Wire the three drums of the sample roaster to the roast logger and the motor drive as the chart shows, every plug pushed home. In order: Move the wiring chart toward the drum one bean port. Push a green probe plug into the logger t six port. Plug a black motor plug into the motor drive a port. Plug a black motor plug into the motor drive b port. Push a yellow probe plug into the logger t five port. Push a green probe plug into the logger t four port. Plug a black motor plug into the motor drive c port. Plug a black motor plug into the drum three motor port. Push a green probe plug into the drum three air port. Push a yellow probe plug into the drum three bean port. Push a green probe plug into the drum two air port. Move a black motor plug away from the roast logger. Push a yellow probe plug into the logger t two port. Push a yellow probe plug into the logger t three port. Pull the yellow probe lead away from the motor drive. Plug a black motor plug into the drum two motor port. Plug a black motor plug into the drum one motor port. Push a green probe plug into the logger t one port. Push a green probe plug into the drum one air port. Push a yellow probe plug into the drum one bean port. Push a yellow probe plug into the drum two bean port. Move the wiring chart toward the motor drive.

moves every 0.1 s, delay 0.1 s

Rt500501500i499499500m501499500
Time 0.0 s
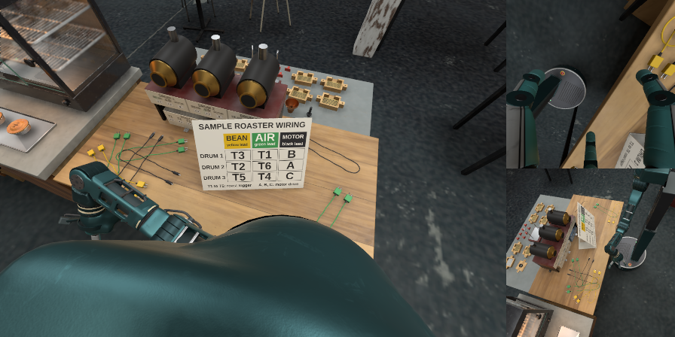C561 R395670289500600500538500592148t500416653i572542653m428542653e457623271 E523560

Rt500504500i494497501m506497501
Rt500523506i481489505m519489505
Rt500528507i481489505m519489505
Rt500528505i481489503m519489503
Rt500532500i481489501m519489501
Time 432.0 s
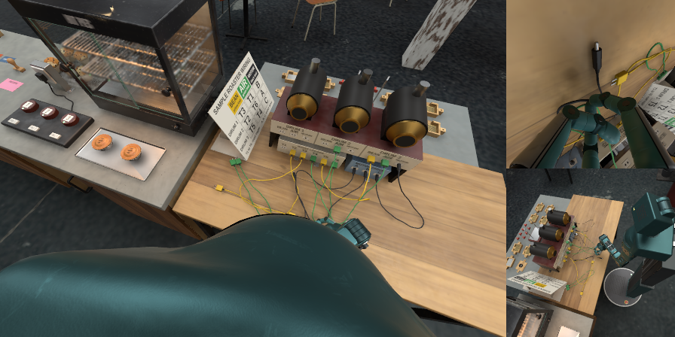C561 R561703298469579554461438568012t500529606i506503648m494503648e515644247 E519560

R504500497500498500500t500500498
R504500497i489494492
R505500496500498500500
R505500496
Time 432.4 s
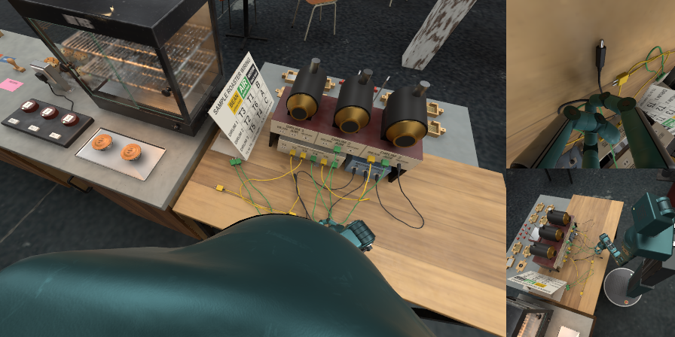C561 R563703297468579553460438568012t500529604i506503648m494503648e516643247 E519560

R505500497
R505500497500499500500t500500501
R504500497500498500500
R503500497t500500502
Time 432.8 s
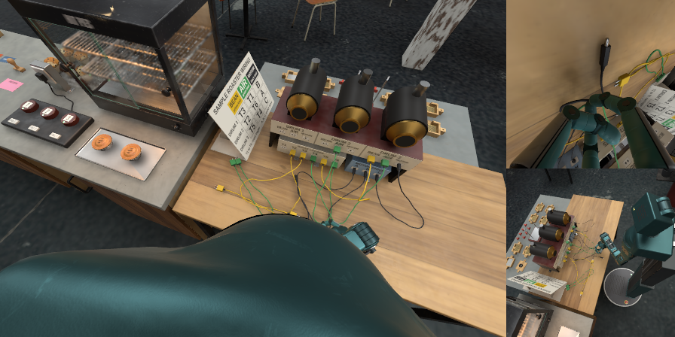C561 R565703295467578552458438566012t500529605i506503648m494503648e518643247 E519560

R503500498
hold
R501499499t500500498
hold
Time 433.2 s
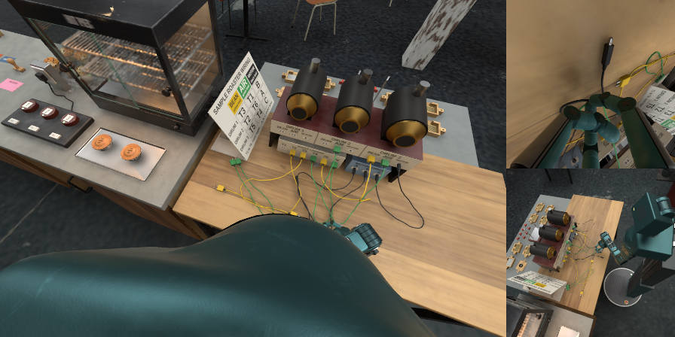C561 R566703295467578552458438566012t500529606i506503648m494503648e518643247 E519560

hold
hold
hold
Rt500500501
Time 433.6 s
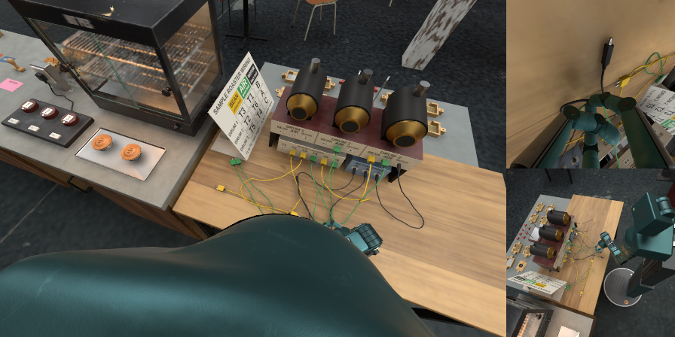C561 R566703295467579552458438566012t500529604i506503648m494503648e518643247 E519560

hold
Rt500500502
hold
hold
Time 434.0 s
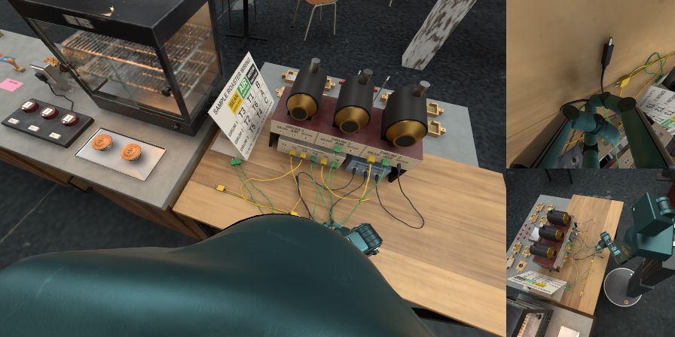C561 R566703295467579552458438566012t500529606i506503648m494503648e518643247 E519560

R501500499t500500498
R502500498500499500500
R503500497
R503499496
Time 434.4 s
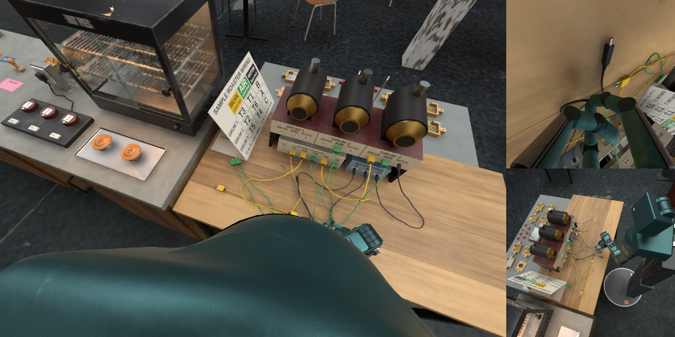C561 R566703294466578552457438566012t500529604i506503648m494503648e519643247 E519560

R504499495
R504499495500499499500t500500501
R504500495
R503500495t500500502
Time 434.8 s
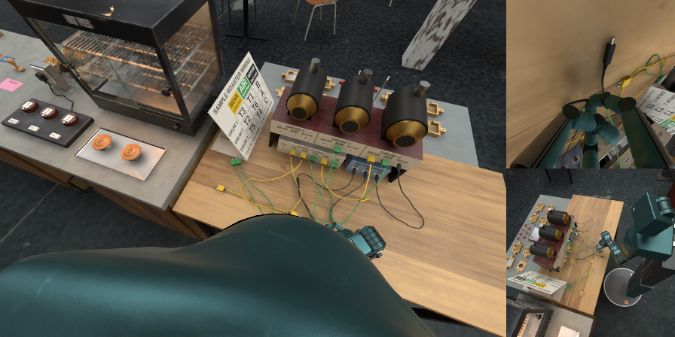C561 R568703292466579552457438566012t500529605i506503648m494503648e519643247 E519560

R504500495
R504499495500499500500
R504499495t500500498
R504500495
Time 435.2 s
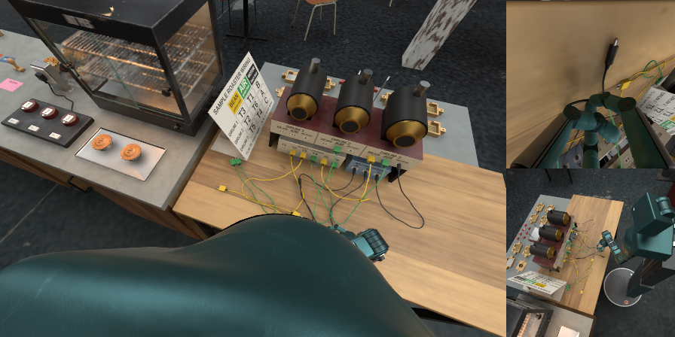C561 R569702290466579552456438565012t500529606i506503648m494503648e520643247 E519560

R504500495499499500500
R504499496
R504499496
R504500495t500500501
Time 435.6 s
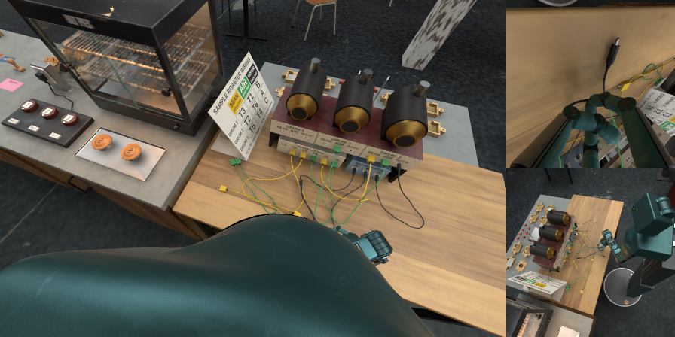C561 R571702289465579551455439565012t500529604i506503648m494503648e521642247 E519560

R504500495500499500500
R504499495t500500502
R505499496500499500500
R504499495
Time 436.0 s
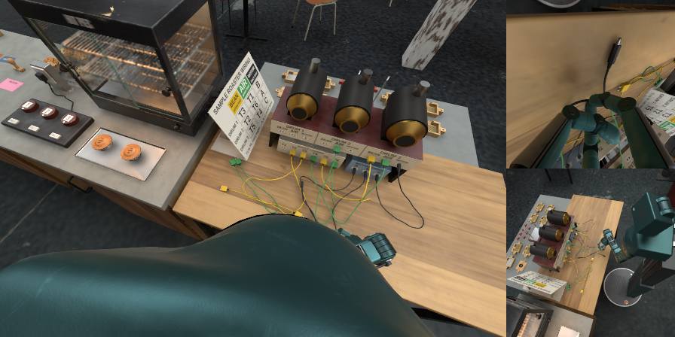C561 R573702286465579550455439565012t500529606i506503648m494503648e523642247 E519560

R504500495t500500498
R504500495500499500500
R505499496
R505499496
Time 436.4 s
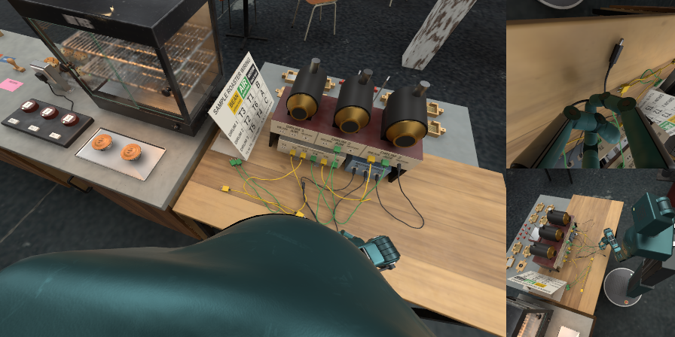C561 R574702285464579550454439564012t500529604i506503648m494503648e524642247 E519560

R505499496
R505500495500499500500t500500501
R504500495
R504499496500499500500t500500502
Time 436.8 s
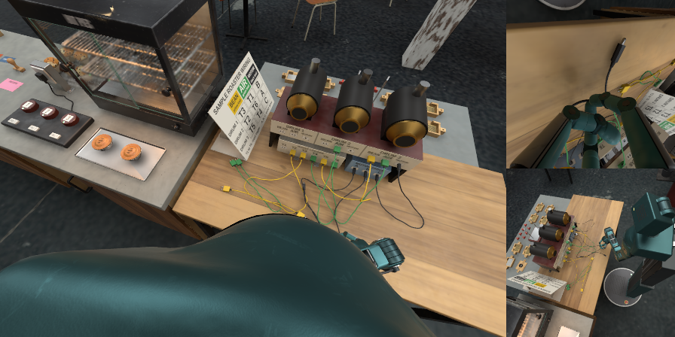C561 R576702283464579550453438564012t500530605i506503648m494503648e526642247 E519560

R505499496
R505499496500499500500
R505500497t500500498
R505500497
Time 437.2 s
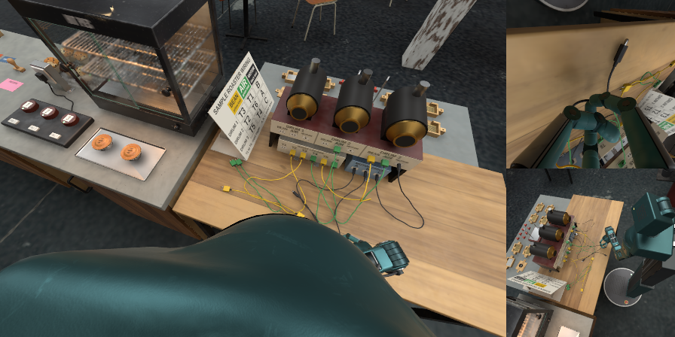C561 R578702282463579549453438563012t500529606i506503648m494503648e528641247 E519560

R505499497
R504499497500499500500
R504499496
R505500496t500500501
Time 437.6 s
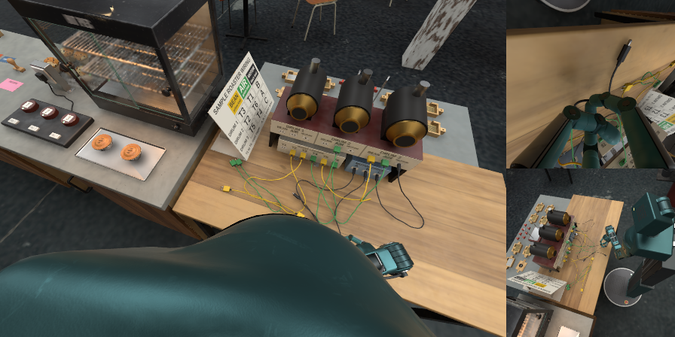C561 R580701280462579549452438562012t500529604i506503648m494503648e529641247 E519560

R505500497
R505499497500499500500t500500502
R506499497
R506500497
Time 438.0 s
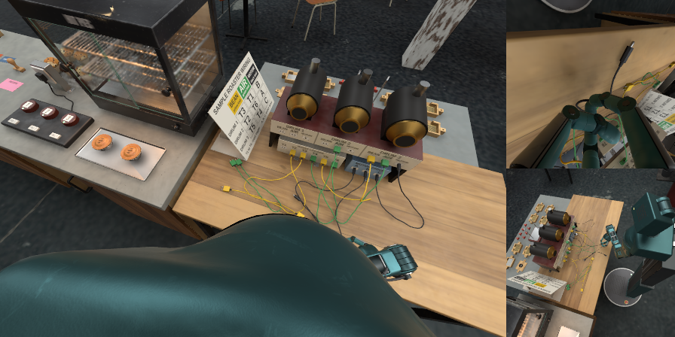C561 R582701279462579549452438562012t500529606i506503648m494503648e532640247 E519560

R504500497500499500500t500500498
R504499497
R504499498t500499498
R503500499
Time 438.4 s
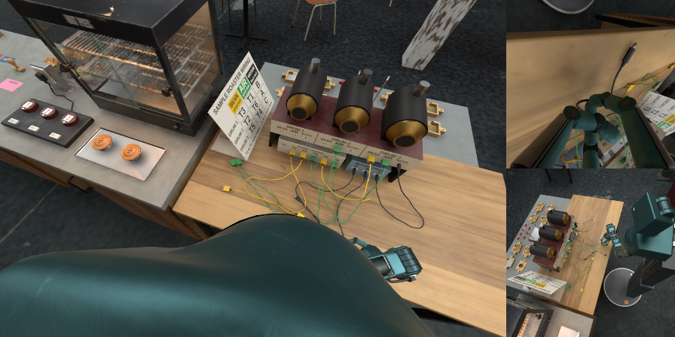C561 R584701278462579548451438561012t500529604i506503648m494503648e533639247 E519560

R502500499
Rt500500501
Rt500501502
hold
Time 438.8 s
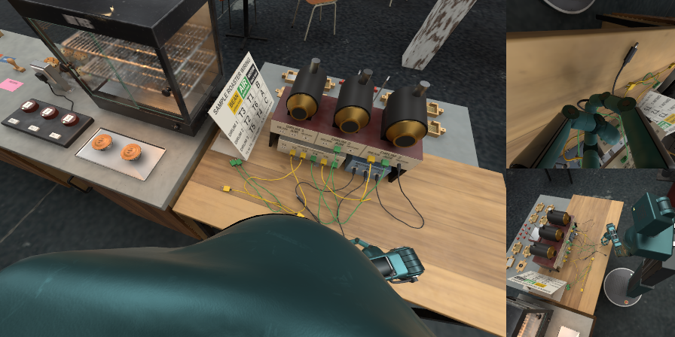C561 R585701278462579548451438562012t500529605i506503648m494503648e534639247 E519560

Rt500501502
Rt500500501
Rt500499498
R501500499
R502500498500499500500
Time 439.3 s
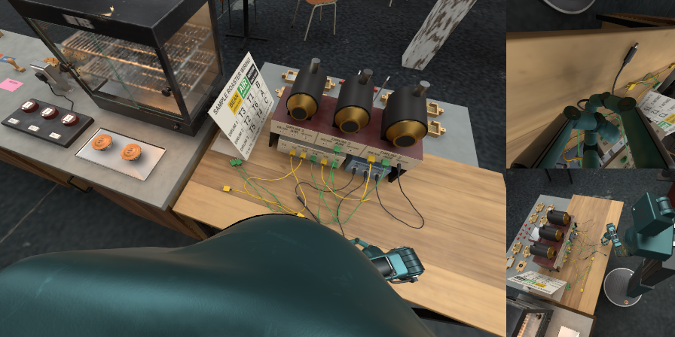C561 R585701278462579548451438562012t500529605i506503648m494503648e534639247 E519560

R504499497
R505499497
R505499497t500500501
R505499497500499500500t500501501
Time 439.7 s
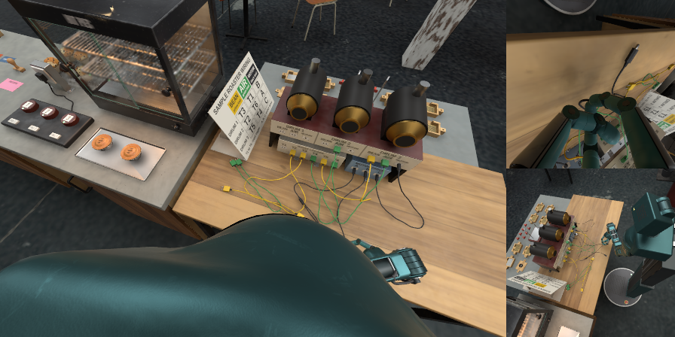C561 R586701277461579548450438561012t500529604i506503648m494503648e536638247 E519560

R505499497t500501502
R506499498500499500500
R505499498
R505499497500499500500t500499498
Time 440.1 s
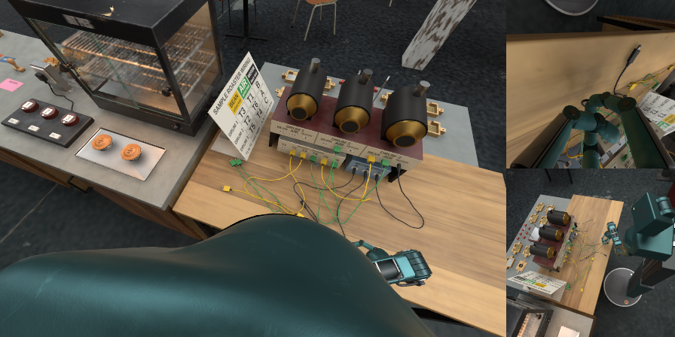C561 R588701276460579548450438560012t500530606i506503648m494503648e538637247 E519560

R506499497
R506499497500499500500
R505500497
R505499498500499499500
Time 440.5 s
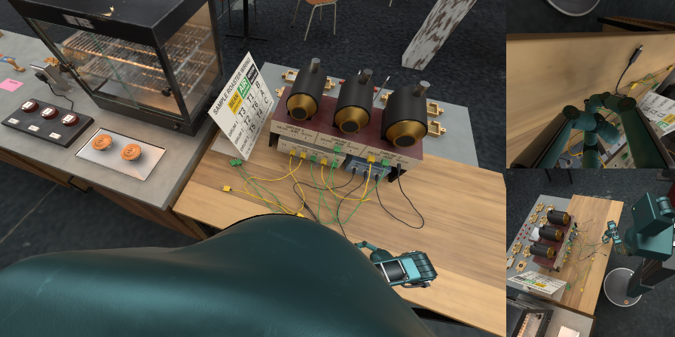C561 R591701274460578547449438560012t500529604i506503648m494503648e540636247 E519560

R506499498t500500501
R505499497499499500500t500501501
R505499497t500501502
R505499498500499500500
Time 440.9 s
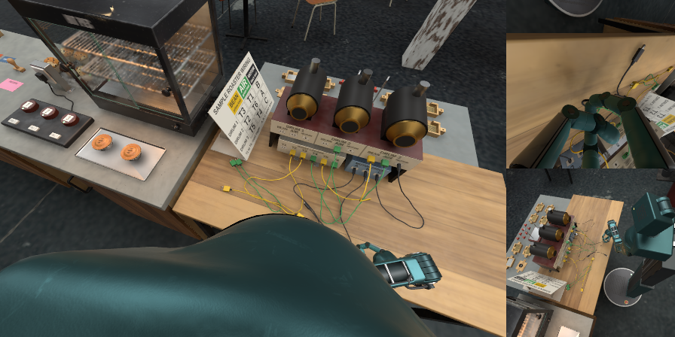C561 R593700273459579546448439559012t500529605i506503648m494503648e543635247 E519560

R505499498
R505499497500499500500t500499498
R506498497500499500500
R506499498500499500500
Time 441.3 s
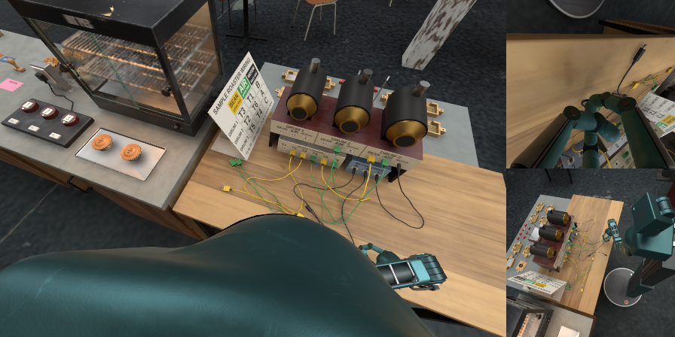C561 R595700272459579546447438558012t500529605i506503648m494503648e545634247 E519560

R506499498500499500500
R505499498500499500500
R505499498500499500500t500501501
R505498498500499500500
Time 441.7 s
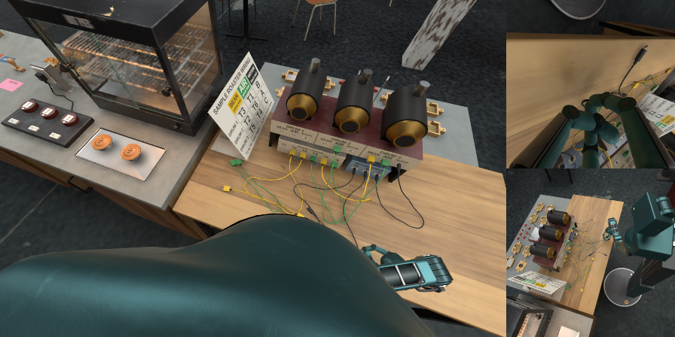C561 R597699271458579545447438558012t500529604i506503648m494503648e548633247 E519560

R505498498500499500500t500501502
R505499498
R505499498500499500500t500500501
R506499498t500499498
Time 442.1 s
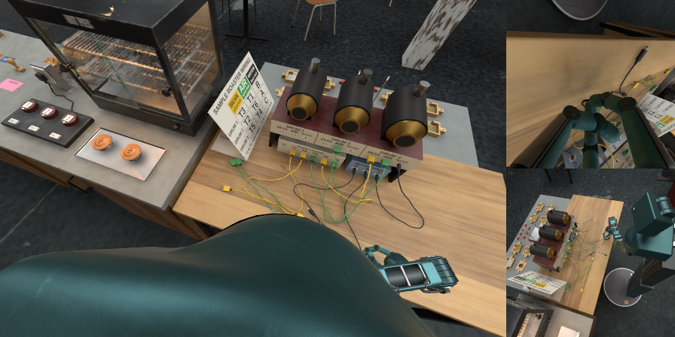C561 R600699271457579545446438557012t500530607i506503648m494503648e550631247 E519560

R506499498
R504499498500499500500
R503498499
R503499499
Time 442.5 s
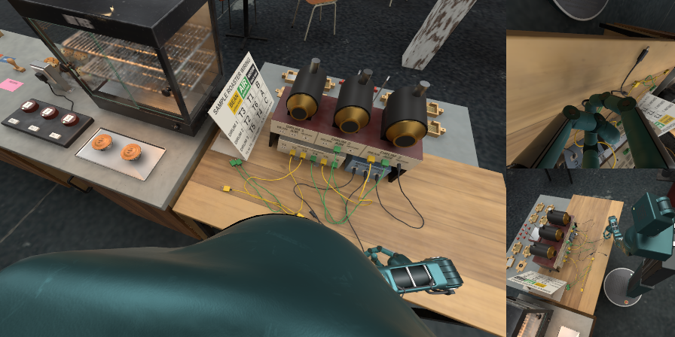C561 R601698270457578544445438556012t500529604i506503648m494503648e552630247 E519560

Rt500500501
hold
Rt500501502
hold
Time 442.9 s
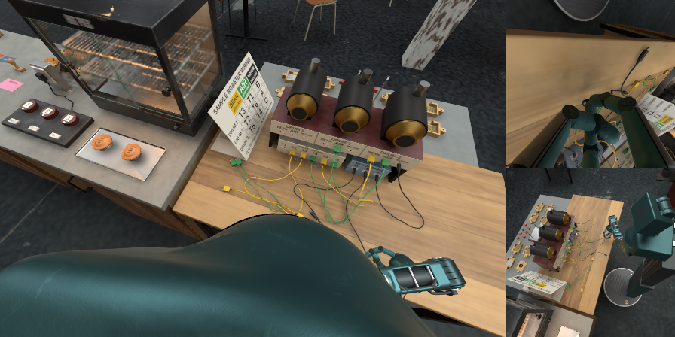C561 R602698270457579544445438556012t500529606i506503648m494503648e553629247 E519560

hold
R501500499t500500498
R504500499500499500500t500499497
R508500498t500499498
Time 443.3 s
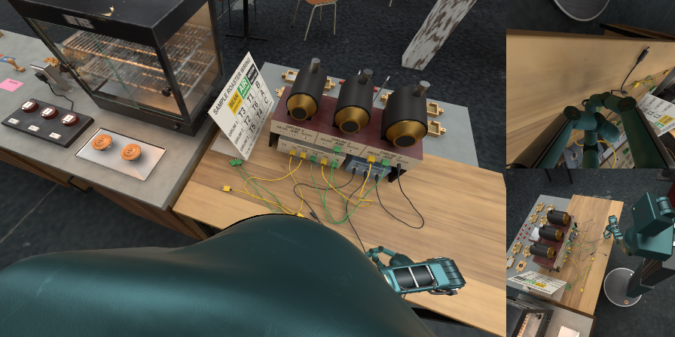C561 R602698270457579544445438556012t500530605i506503648m494503648e554629247 E519560

R511500497
R513500496
R514500496500499499500t500500501
R514501496
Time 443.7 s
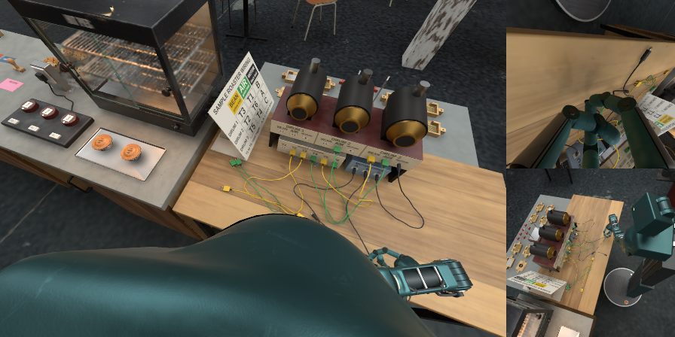C561 R607699268456578544445438555012t500529604i506503648m494503648e560624246 E519560

R514501496t500501502
R514502497499500500500
R512502498
R509502498t500499498
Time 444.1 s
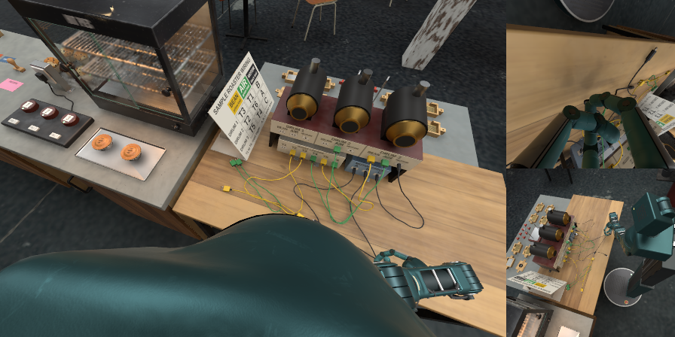C561 R613699267456579543444438555012t500530606i506503648m494503648e569615247 E519560

R507502498e521471501
Re519472501
hold
R500500500
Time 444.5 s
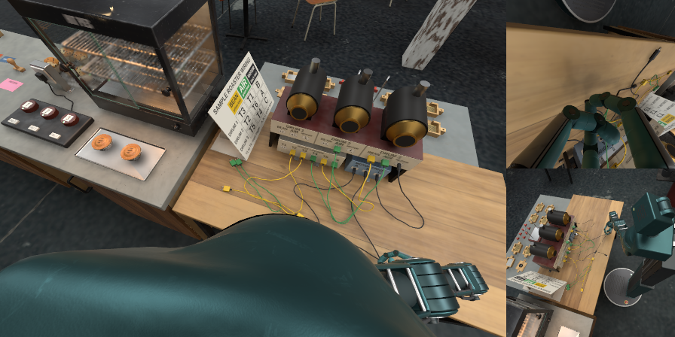C561 R615700266456579543444438555012t500529604i506503648m494503648e577605247 E519560

Rt500501501
R500499500
Rt500501502
hold
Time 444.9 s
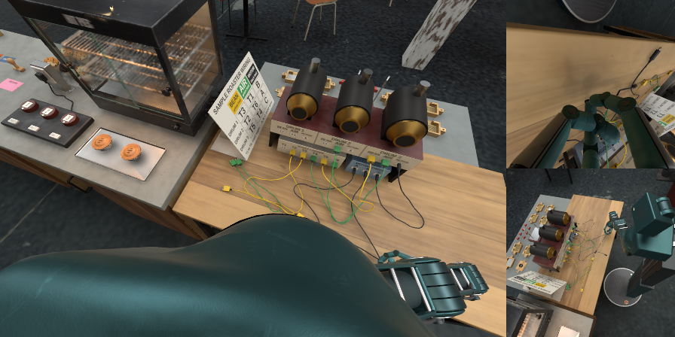C561 R615699266456579543444439555012t500530605i506503648m494503648e577605247 E519560

R501501500t500500501e494506499
R501500500500501499500t500499498e484522499
R500500500499502498500e479527499
R499499499498503498500e482521500
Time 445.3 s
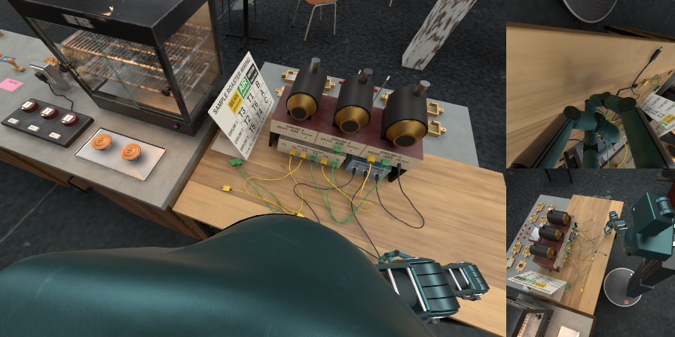C561 R615700266458580543444440557012t500529605i506503648m494503648e571612247 E519560

R502500499496506497500
R504500499495510495500
R506501499494512495500t500500501
R507501499493512495500
